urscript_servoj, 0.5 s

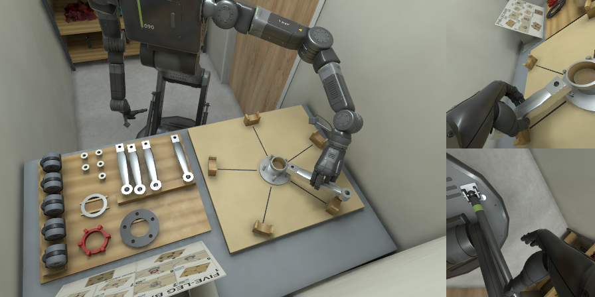R joints -20 11 -15 57 15 -64 67, -43 -211 462, -65 53 -54, 3 -69 -72, 96, tips 15 -12 123, 21 106 124, 4 106 125, -12 107 122, -28 104 102. L joints 19 83 -27 66 120 -44 -67, 439 652 942, 19 17 -97, -90 43 -10, 28, tips 15 -24 124, 23 -67 125, 6 -66 125, -10 -43 56, -22 -42 51. Torso joints 338. Base. Camera 935 314 1776, -55 0 -84, -17 98 11
servoj([-0.3489, 0.1836, -0.2537, 0.9953, 0.2552, -1.1195, 1.1723]) # right
rq_move(0) # right
set_thumb([0.015, -0.012, 0.123]) # right
set_index([0.021, 0.106, 0.124]) # right
set_middle([0.004, 0.106, 0.125]) # right
set_ring([-0.012, 0.107, 0.122]) # right
set_little([-0.028, 0.104, 0.102]) # right
servoj([0.3316, 1.4572, -0.4731, 1.1517, 2.0875, -0.7655, -1.1717]) # left
rq_move(181) # left
set_thumb([0.015, -0.024, 0.124]) # left
set_index([0.023, -0.067, 0.125]) # left
set_middle([0.006, -0.066, 0.125]) # left
set_ring([-0.010, -0.043, 0.056]) # left
set_little([-0.022, -0.042, 0.051]) # left
set_torso([0.338])
set_base([0.000, 0.000, 0.0000])

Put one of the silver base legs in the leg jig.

servoj([-0.3487, 0.1836, -0.2535, 0.9945, 0.2558, -1.1188, 1.1715]) # right
set_ring([-0.013, 0.107, 0.122]) # right
servoj([0.3171, 1.4316, -0.4747, 1.1360, 2.0872, -0.7496, -1.1966]) # left
rq_move(221) # left
set_thumb([0.017, -0.048, 0.117]) # left
set_index([0.022, -0.055, 0.121]) # left
set_middle([0.006, -0.055, 0.121]) # left
set_ring([-0.010, -0.042, 0.057]) # left
set_little([-0.021, -0.041, 0.052]) # left
set_base([0.000, 0.000, 0.0001])
